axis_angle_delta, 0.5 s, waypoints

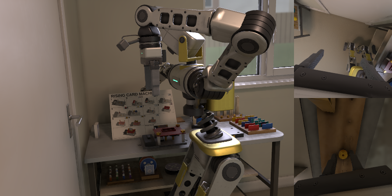R 142 -729 791, 0 0 -100, 30 -95 0, 37. L 269 301 1179, 0 0 -100, 0 -100 0, 110. Base. Camera 394 1032 1293, -14 -97 -19, -99 16 -6

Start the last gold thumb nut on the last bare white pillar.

right position: 0.0 0.0 -0.6; rotation: -0.95 0.01 0.33 0.1; gripper: 0.0
left position: 0.0 0.0 0.0
base: 0.0 0.0 0.0
